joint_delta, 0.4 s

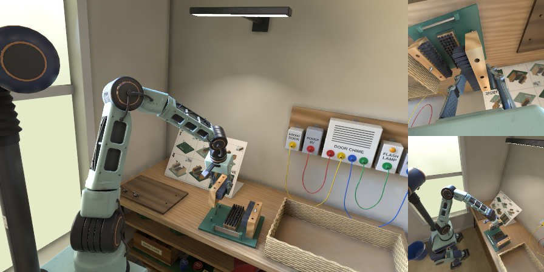R joints -23 21 -56 111 46 41 -58, 542 -169 943, 44 0 -90, 0 100 0, 53. Torso joints 243. Base. Camera -382 -436 1481, 88 35 -32, 39 -92 8

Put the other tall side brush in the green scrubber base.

R508504509506511492489489
